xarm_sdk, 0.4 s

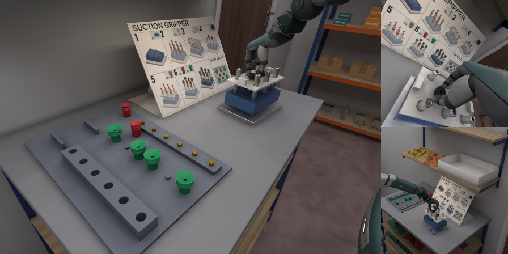R 558 -135 137, 0 0 -100, 96 -29 0, 10, tips 16 28 125, 15 63 125, 6 45 70. Base. Camera 224 507 365, 58 -62 -54, -71 -70 5
arm.set_servo_cartesian([557.9, -134.8, 137.4, -180.0, 0.1, 73.3])
arm.set_gripper_position(93)
arm.move_thumb(16.2, 28.3, 124.8)
arm.move_index(15.4, 62.5, 125.2)
arm.move_middle(6.5, 45.1, 69.6)
base.move(0.0, 0.0, 0.0)

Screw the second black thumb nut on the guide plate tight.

arm.set_servo_cartesian([557.7, -134.6, 137.5, -179.9, 0.1, 73.3])
arm.set_gripper_position(145)
arm.move_thumb(7.7, 25.6, 124.3)
arm.move_index(23.3, 66.6, 124.8)
arm.move_middle(6.4, 45.1, 68.9)
